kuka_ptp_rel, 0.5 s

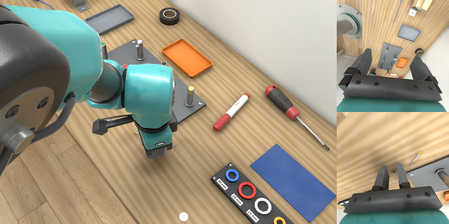R joints -18 50 107 -35 34 67, 617 -75 27, 0 0 -100, 32 95 0, 24. L joints -2 32 79 -22 72 -71, 674 358 296, 0 1 -100, 99 17 0, 94. Camera 408 -373 645, 38 45 -81, 79 -61 2

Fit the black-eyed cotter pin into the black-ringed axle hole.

R: PTP_REL {A1 0.55, A2 1.27, A3 0.19, A4 -1.54, A5 -1.30, A6 1.25}
